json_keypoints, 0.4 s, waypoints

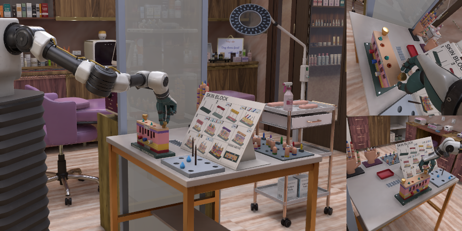R 439 -541 158, -1 0 -100, 99 12 -1, 35, tips 15 22 124, 24 72 125, 6 72 126, -10 40 66, -21 39 59. Base. Camera -1438 -1453 588, 89 41 -19, 42 -91 0
{"arm": {"points": [439.6, -540.7, 278.4, 411.7, -544.3, 158.5, 466.1, -538.0, 158.2], "thumb": [15.5, 21.9, 124.1], "index": [24.1, 71.5, 125.3], "middle": [6.1, 71.9, 125.6], "ring": [-9.8, 40.2, 65.9], "little": [-21.1, 39.5, 59.4]}, "base": [0.0, 0.0, 0.000]}

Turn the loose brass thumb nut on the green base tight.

{"arm": {"points": [439.5, -542.9, 278.8, 420.8, -559.8, 158.8, 458.9, -526.5, 158.8], "thumb": [15.5, 24.9, 124.1], "index": [24.1, 68.5, 125.3], "middle": [6.1, 67.9, 125.6], "ring": [-9.8, 40.1, 65.6], "little": [-20.8, 39.5, 59.4]}, "base": [-0.1, 0.0, 0.000]}
